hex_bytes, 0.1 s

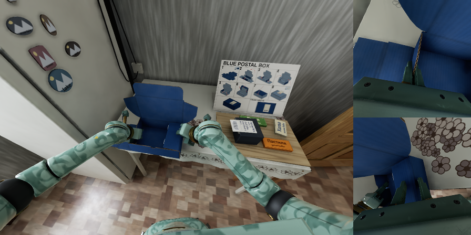R 25 503 334, -41 76 50, 83 53 -14, 31. L -209 563 387, 10 81 57, 99 0 -17, 3. Base. Head -6 49. Camera 1336, 0 75 66, 100 0 0

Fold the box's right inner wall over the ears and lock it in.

80280C8297247367B9C0A800800800800800800FFF800800800800800
